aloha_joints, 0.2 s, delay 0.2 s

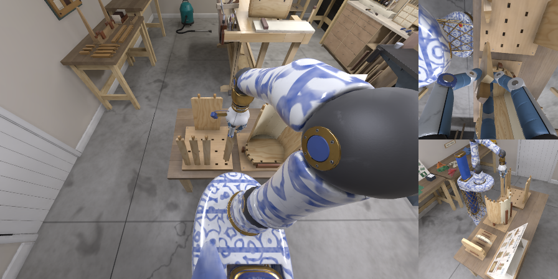R joints 7 -4 15 126 1 57 31, 367 45 355, 1 0 -100, 91 -41 0, 6, tips 0 -20 146, 5 3 146, -6 3 146. Torso joints 581. Base. Head 0 58. Camera 9 151 861, 53 0 -85, 0 -100 0
[0.123, -0.062, 0.256, 2.196, 0.022, 0.999, 0.546, 0.04, 0.000, -0.020, 0.146, 0.005, 0.003, 0.146, -0.006, 0.003, 0.146, 0.581, 0.000, 0.000, 0.000, 0.001, 1.012]

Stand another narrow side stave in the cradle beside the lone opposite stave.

[0.244, -0.024, 0.162, 2.109, 0.005, 1.035, 1.016, 0.06, 0.000, -0.004, 0.139, -0.016, -0.008, 0.131, 0.013, -0.007, 0.132, 0.581, 0.000, 0.000, 0.000, 0.002, 1.013]
